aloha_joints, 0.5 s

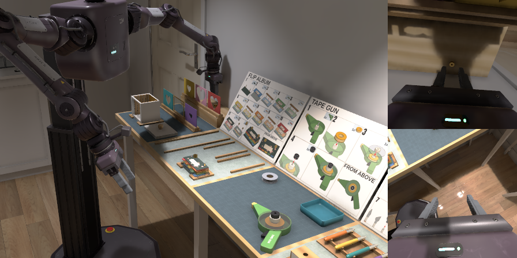R joints 27 109 -71 119 -15 1 -99, 372 -431 146, 47 17 -87, 35 -94 0, 71. L joints 78 82 -120 54 -48 21 116, 317 716 67, 6 5 -100, -71 71 -1, 30. Torso joints 820. Camera 899 -1435 771, -29 88 -38, 95 31 0
[1.355, 1.438, -2.097, 0.942, -0.843, 0.359, 2.028, 0.27, 0.469, 1.907, -1.237, 2.082, -0.265, 0.017, -1.725, 0.65, 0.820]

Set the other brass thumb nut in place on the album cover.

[1.265, 1.379, -2.105, 0.891, -0.756, 0.396, 2.087, 0.27, 0.469, 1.906, -1.236, 2.082, -0.266, 0.017, -1.724, 0.65, 0.820]
